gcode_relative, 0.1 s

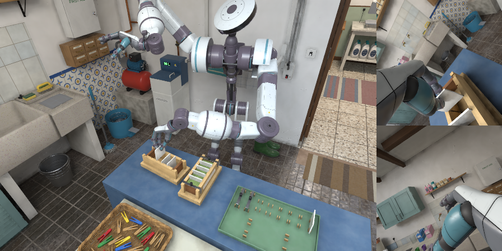R 473 -581 668, 68 -67 -30, -55 -73 39, 119, tips 21 -14 152, 30 130 154, 6 130 155. L 609 -292 162, 33 -16 -93, 33 94 -5, 0, tips 22 -48 152, 30 -66 155, 6 -67 154. Base. Camera 1494 212 1024, -76 -28 -58, -31 95 -5

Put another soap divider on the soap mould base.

T2 G91 G1 X0.4 Y0.1 Z-2.6
